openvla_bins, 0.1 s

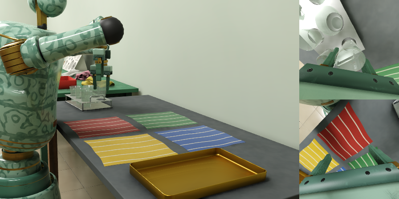R -215 -101 1392, -3 98 20, -6 -20 98, 110. L -263 -65 1752, -4 98 20, 98 7 -18, 60. Base. Camera 400, 3 -98 -20

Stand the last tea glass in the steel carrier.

128 128 128 128 128 128 255 128 130 128 128 128 128 132 128 128 128
